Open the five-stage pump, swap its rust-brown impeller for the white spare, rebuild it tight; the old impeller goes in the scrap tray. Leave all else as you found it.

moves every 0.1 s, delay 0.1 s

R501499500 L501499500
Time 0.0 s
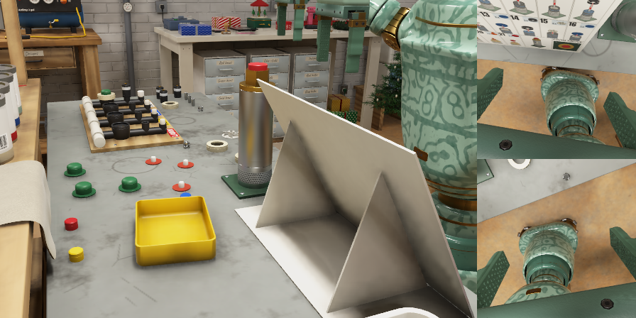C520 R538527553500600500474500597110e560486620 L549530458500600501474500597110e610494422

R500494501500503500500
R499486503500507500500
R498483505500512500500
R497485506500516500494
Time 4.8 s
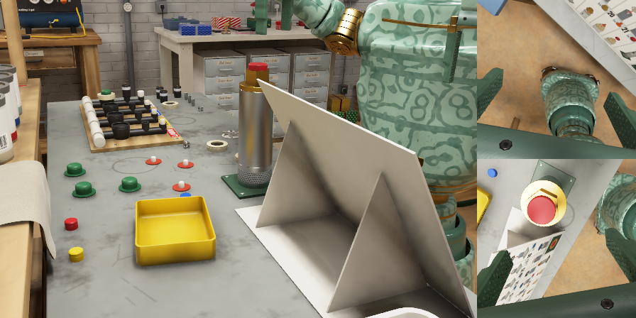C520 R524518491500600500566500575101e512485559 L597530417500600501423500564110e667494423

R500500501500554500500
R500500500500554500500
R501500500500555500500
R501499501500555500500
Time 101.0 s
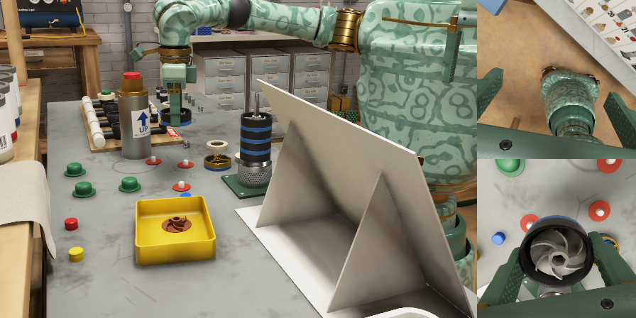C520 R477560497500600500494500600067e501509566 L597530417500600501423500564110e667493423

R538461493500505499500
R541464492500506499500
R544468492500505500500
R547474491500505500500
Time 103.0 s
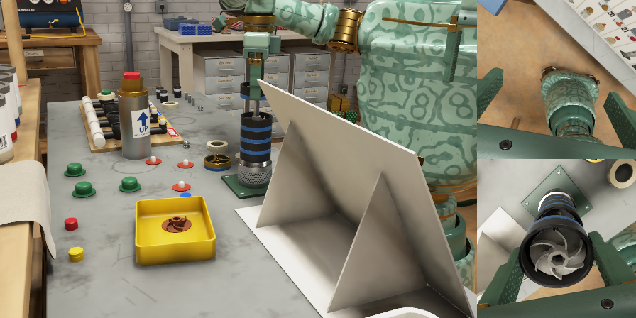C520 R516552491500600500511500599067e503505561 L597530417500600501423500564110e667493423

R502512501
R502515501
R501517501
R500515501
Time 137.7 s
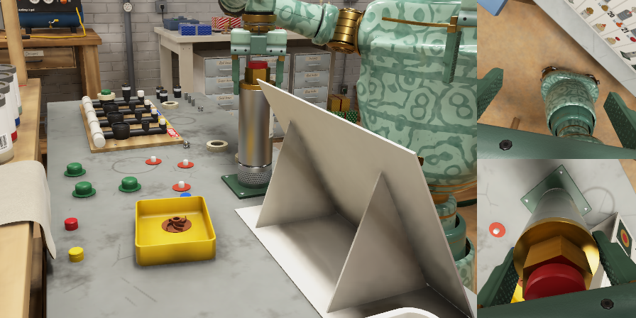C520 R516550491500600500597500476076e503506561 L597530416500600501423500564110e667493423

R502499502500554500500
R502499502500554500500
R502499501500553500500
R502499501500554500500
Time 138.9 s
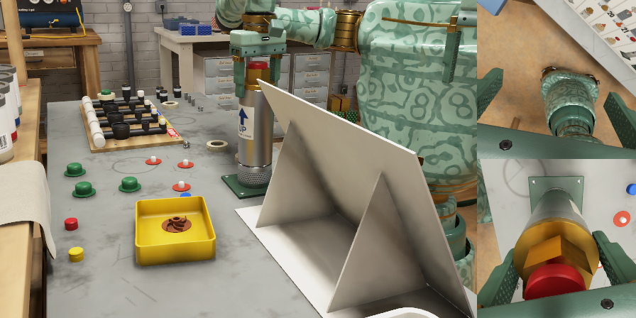C520 R516550491500600501408501461076e501517558 L597530417500600501423500564110e667493423

R501499500499549500500
R501499500499529500500
hold
hold
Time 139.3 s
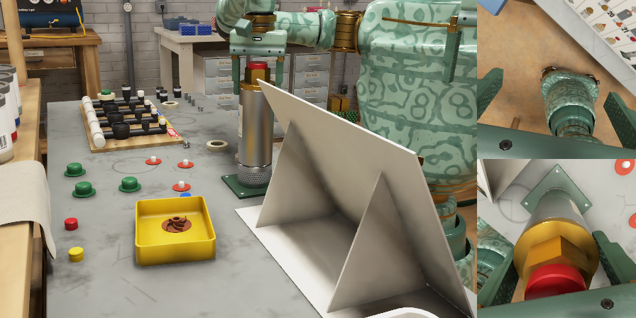C520 R516550491501600500402501518076e501520558 L597530417500600501423500564110e667493423

hold
hold
R501499500499500501510
hold
hold
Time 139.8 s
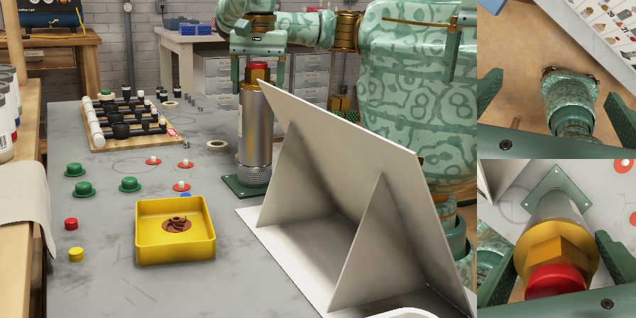C520 R517550491500600500402500517086e501520558 L597530417500600501423500564110e667493423

hold
R500500501500495500500
R500500501500474500500
R500499500500455500500
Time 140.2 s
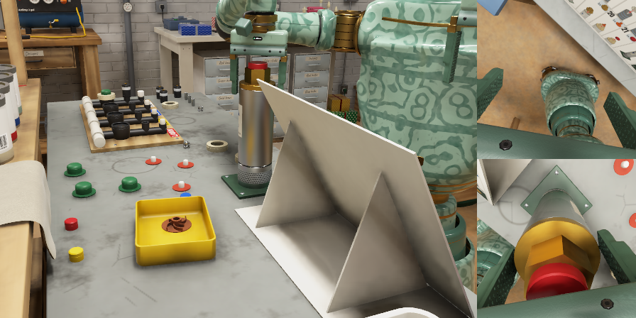C520 R517550491500600500400500509086e501519558 L597530416500600501423500564110e667493423

R501499500500447500500
R501499500500446500500
R500499501500446500500
R500499501500445500500
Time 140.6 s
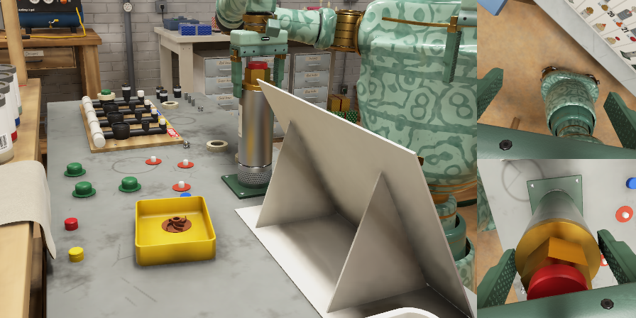C520 R517550491500600500432500427086e501514560 L597530416500600501423500564110e667493423

R501499500500445501500
R501499500500446501500
R501500501500446500500
R500500501500446500500
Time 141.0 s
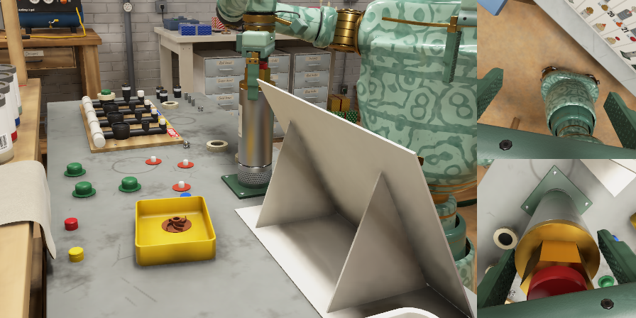C520 R517550491500600500509500400086e502510561 L597530416500600501423500564110e667493423

R500499500500446500500
R500499500500446500500
R500499501500446500500
R500499501500446501500
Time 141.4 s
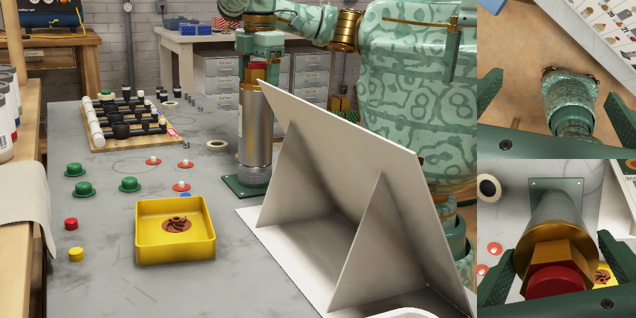C520 R516550491500600500573500431086e503507561 L597530416500600501423500564110e667493423

R501499500500445501500
R501499500500445500500
R500500500500446500500
R500499501500446500500
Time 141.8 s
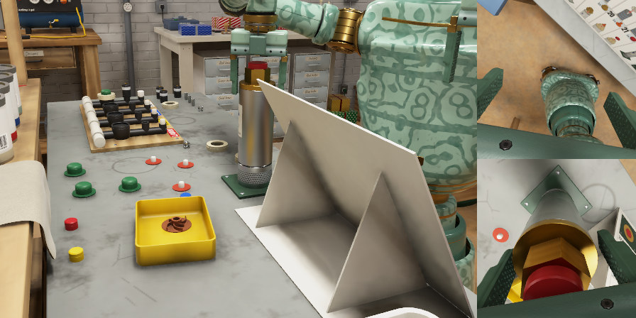C520 R516550491500600500598500518086e503504562 L597530416500600501423500564110e667493423

R501499501500446500500
R501499500500446500500
R500500500500445500500
R500500501500451500500
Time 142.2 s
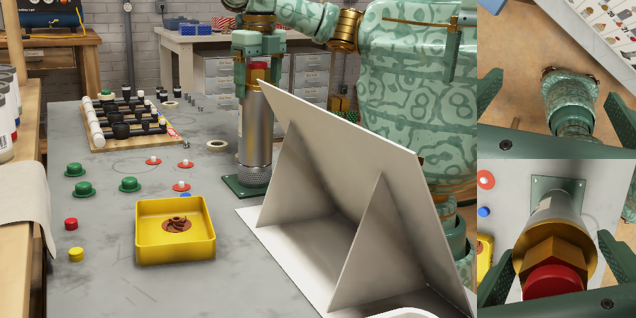C520 R517550491500600500552500585086e504501562 L597530417500600501423500564110e667493423

R500499500500471500500
R501499500
hold
R501500501500500500460
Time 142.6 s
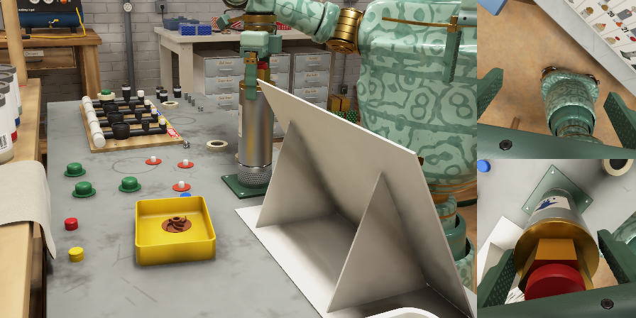C520 R517550491500600500529500596086e504500562 L597530416500600501423500564110e667493423

R500500501500500500460
R500499501500501500460
R500499501500501500490
R500499501500505500490
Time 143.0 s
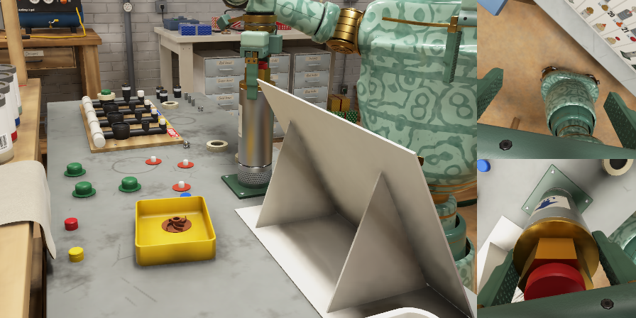C520 R517550491500600500529500596075e504500562 L597530416500600501423500564110e667493423

R500499501500525500490
R500499501500545500500
R500499501500553500500
R500500501500555500500
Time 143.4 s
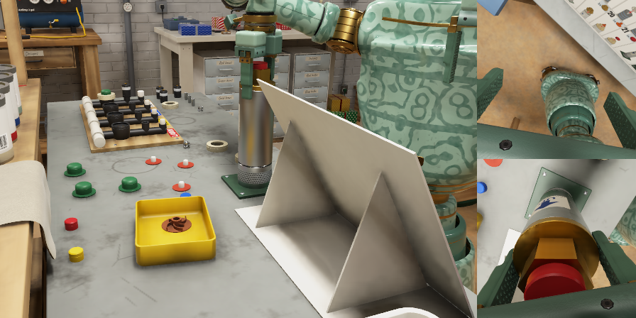C520 R517550491500600500569500572075e504502562 L597530416500600501423500564110e667493423

R501500502500555500500
R501499502500555500500
R501499502500554500500
R501499502500554500500
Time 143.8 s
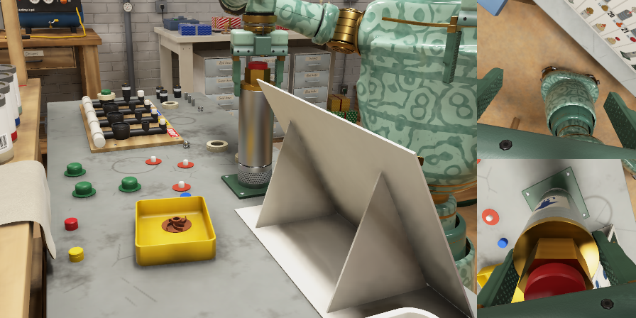C520 R516550491500600500600500497075e503505561 L597530416500600501423500564110e667493423

R501499502499555500500
R502500502499555500500
R502500502499554500500
R502499502499554500500
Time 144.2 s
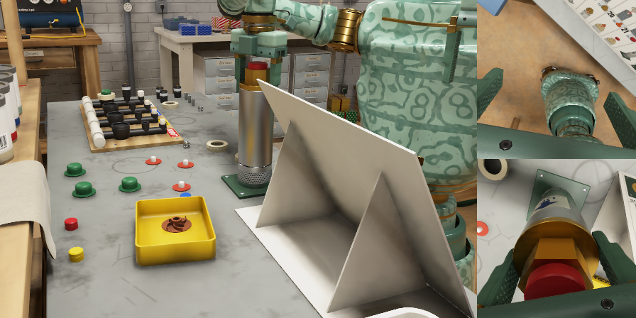C520 R516550491500600500565501424075e502508561 L597530416500600501423500564110e667493423

R502499502499554500500
R502499501499554500500
R502499501499554500500
R502500501499554500500
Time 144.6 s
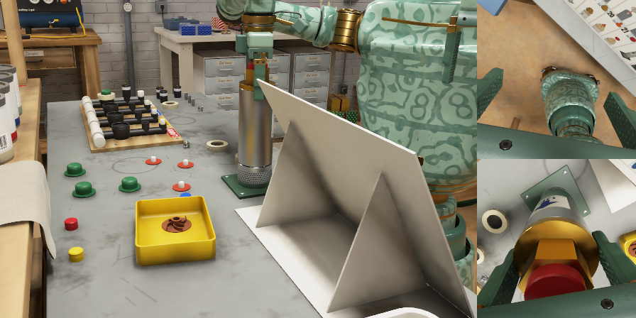C520 R516550491500600501487501401075e502511560 L597530416500600501423500564110e667493423

R502499501499555500500
R502499500499555500500
R502499500499554500500
R502499500499554500500e499513496
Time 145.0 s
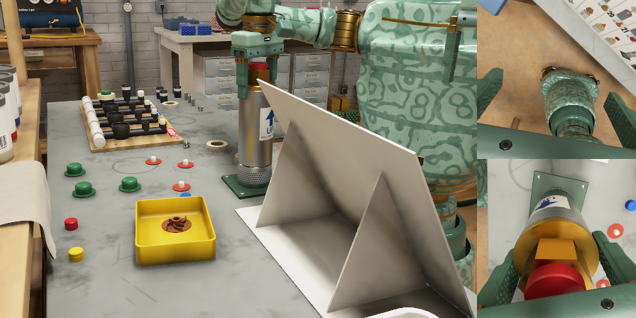C520 R516550491500600501412501452075e501515559 L597530417500600501423500564110e667493423

R502499500499554501500
R501499500499548501500
R501499500499528501500
R501499500499509501500
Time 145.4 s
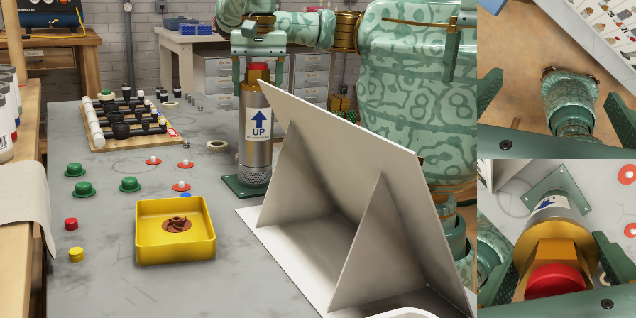C520 R516551491501600501401501514075e501520558 L597530417500600501423500564110e667493423

hold
hold
R501499500499500501511
hold
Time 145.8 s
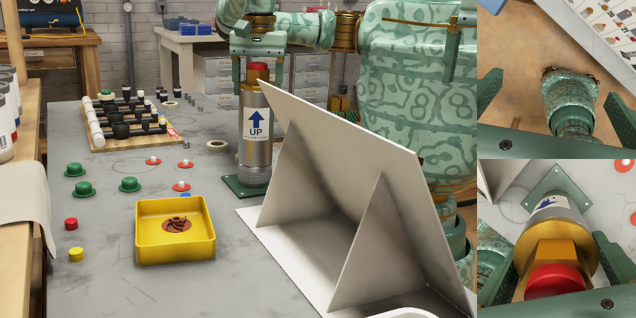C520 R517550491501600501402501518086e501520558 L597530417500600501423500564110e667493423

hold
hold
R500500500500495500500
R500500500500474500500
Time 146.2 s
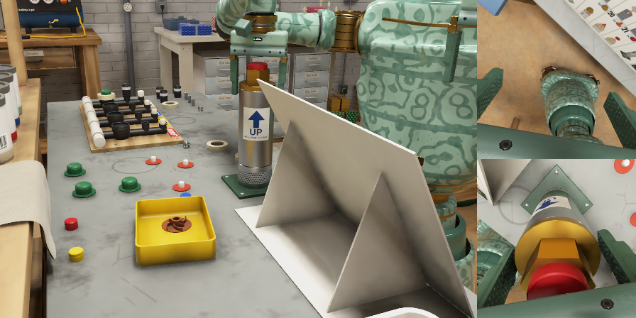C520 R517550491500600500401500516086e501520558 L597530417500600501423500564110e667493423

R500499500500455500500
R500499501500447500500
R501499501500446500500
R501499500500446500500
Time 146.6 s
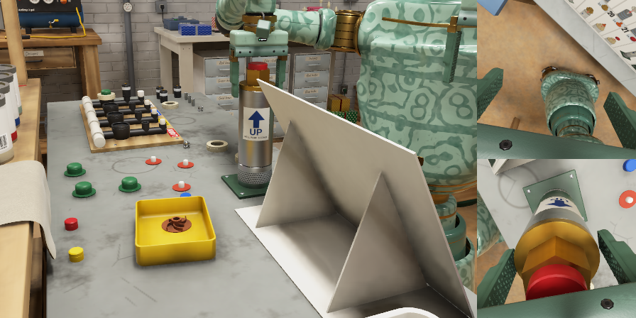C520 R517551491500600500418501443086e501515559 L597530417500600501423500564110e667493423

R500499500500446500500
R500500501500445500500
R501500501500445500500
R501499501500446500500
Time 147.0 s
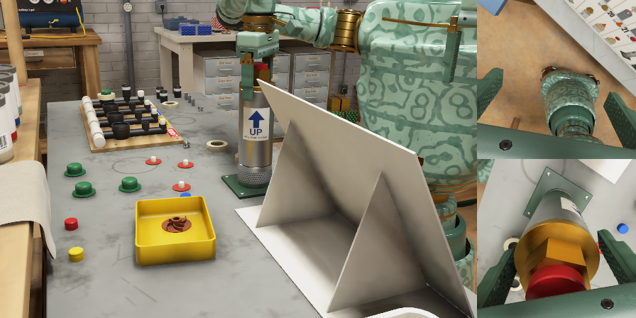C520 R517551491501600501478501403086e502511560 L597530417500600501423500564110e667493423

R501499500499446500500
R500499500499446500500
R500499501500446501500
R500499501500446501500
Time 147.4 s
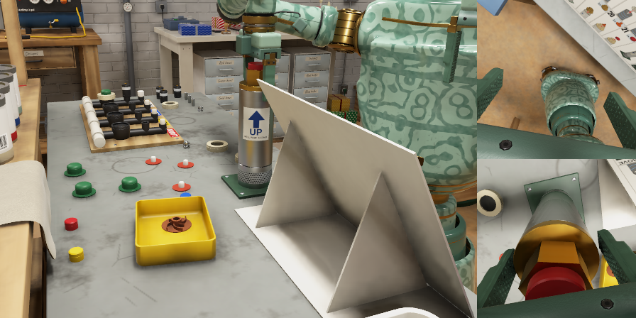C520 R517551491500600500557500418086e502508561 L597530417500600501423500564110e667493423

R500499500500446500500
R500499500500446500500
R501499500500446500500
R501500501500446500500
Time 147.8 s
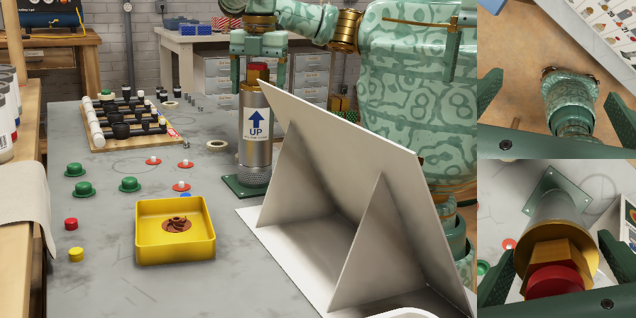C520 R516550491500600500599500487086e503505562 L597530417500600501423500564110e667493423

R501499501500446500500
R500500500500445500500
R500499500500445500500
R500499500500446500500
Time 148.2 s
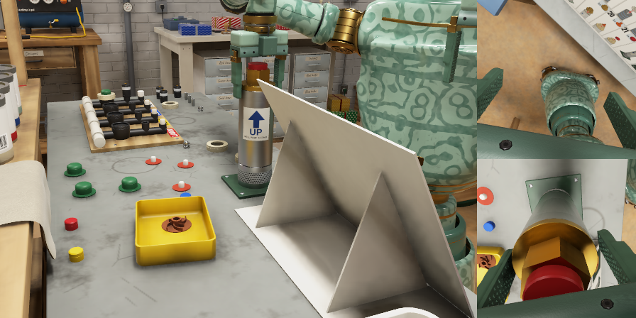C520 R516551491500600500569500572086e504502562 L597530417500600501423500564110e667493423

R501499501500446500500
R501499501500446500500
R501500501500451500500
R500500500500471500500
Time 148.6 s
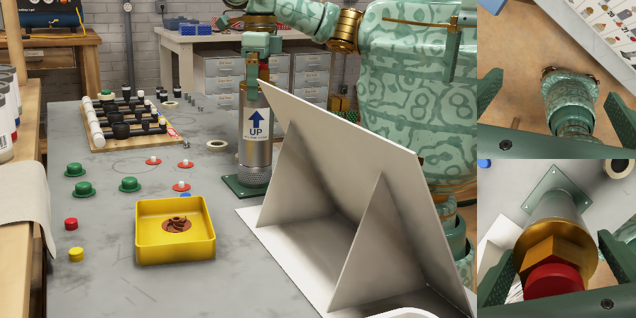C520 R517551491500600500505500600086e504500563 L597530417500600501423500564110e667493423

R500499500500491500500
hold
hold
hold
